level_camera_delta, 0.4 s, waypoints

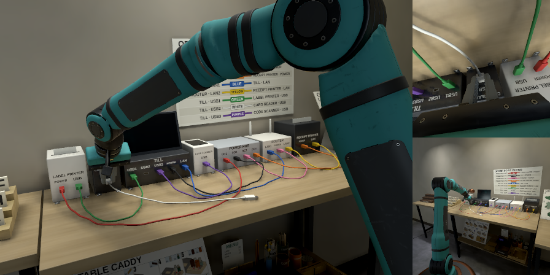R -301 279 881, -25 82 51, -90 0 -44, 16. Camera 330, -1 19 98, 100 5 0

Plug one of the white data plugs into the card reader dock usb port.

R502500499501500500513
